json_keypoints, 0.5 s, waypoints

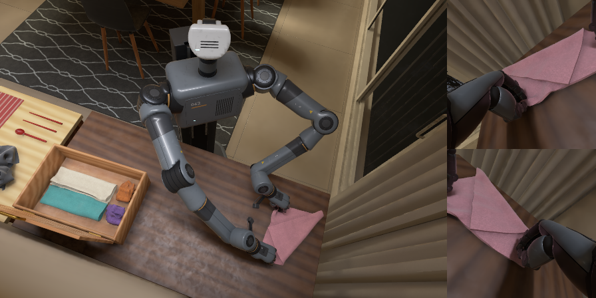R 674 81 819, 6 6 -100, 63 77 9, 0, tips 18 49 117, 25 58 122, 6 56 122, -14 59 121. L 507 213 816, 5 7 -100, -58 -81 -8, 0, tips 18 -43 120, 25 -61 124, 6 -59 123, -14 -58 121. Base. Camera 721 -223 2074, -41 21 -89, 31 95 8
{"right": {"points": [666.1, 73.0, 938.6, 667.2, 72.8, 818.2, 679.8, 88.2, 819.9], "thumb": [17.7, 49.1, 117.3], "index": [24.5, 57.6, 122.4], "middle": [5.6, 56.5, 121.9], "ring": [-13.7, 59.1, 121.3]}, "left": {"points": [500.9, 205.2, 935.7, 501.0, 205.0, 815.3, 512.8, 221.4, 817.0], "thumb": [18.3, -43.3, 119.7], "index": [24.8, -60.8, 123.6], "middle": [5.6, -59.4, 123.0], "ring": [-13.6, -58.2, 121.4]}, "base": [0.0, 0.0, 0.000]}

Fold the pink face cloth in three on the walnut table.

{"right": {"points": [667.7, 74.0, 937.7, 668.9, 74.0, 817.3, 681.5, 89.4, 819.1], "thumb": [17.0, 43.9, 123.6], "index": [23.6, 52.7, 124.6], "middle": [5.6, 51.8, 124.5], "ring": [-12.6, 48.0, 120.5]}, "left": {"points": [501.3, 205.8, 934.3, 501.4, 205.8, 813.9, 513.0, 222.0, 815.5], "thumb": [20.3, -63.7, 110.5], "index": [23.8, -43.8, 117.7], "middle": [5.6, -51.8, 120.8], "ring": [-13.5, -55.6, 121.3]}, "base": [0.0, 0.0, 0.001]}
